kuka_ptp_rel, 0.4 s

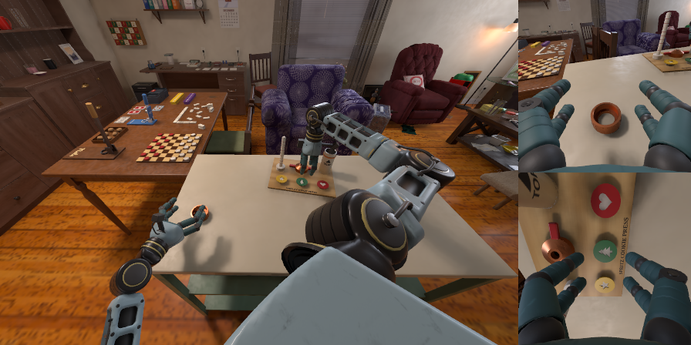R joints 115 116 -108 96 -100 96 45, 265 -618 109, 0 1 -100, -44 90 1, 50, tips 19 -33 131, 19 33 131, -19 33 131, -19 -33 131. L joints 17 -5 -39 87 57 -35 37, 488 -201 102, 38 -91 -17, -92 -38 -7, 84, tips 19 50 131, 19 -50 131, -19 -50 131, -19 50 131. Torso joints 665. Base. Head -53 42. Camera 102 -70 571, 44 -59 -68, -80 -60 0

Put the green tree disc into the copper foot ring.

R: PTP_REL {A1 -0.30, A2 -0.08, A3 -0.06, A4 -0.13, A5 0.12, A6 -0.33, A7 -0.03}
R: GRIP(50.0)
L: PTP_REL {A1 0.55, A2 0.01, A3 -0.23, A4 -0.65, A5 0.73, A6 -0.09, A7 0.19}
L: GRIP(84.1)
